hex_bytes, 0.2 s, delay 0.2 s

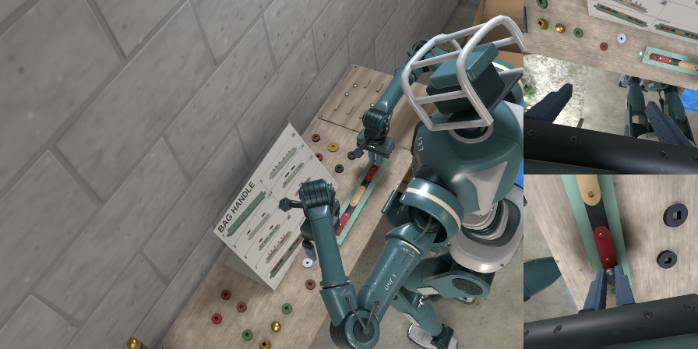R 106 1452 1016, -1 100 0, -84 0 54, 13. L -69 1200 620, 0 100 0, 54 0 84, 110. Base. Camera 1493, -16 81 56, 98 19 0

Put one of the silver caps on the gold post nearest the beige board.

83C80283A800800800FFF800800800800800800000800800800
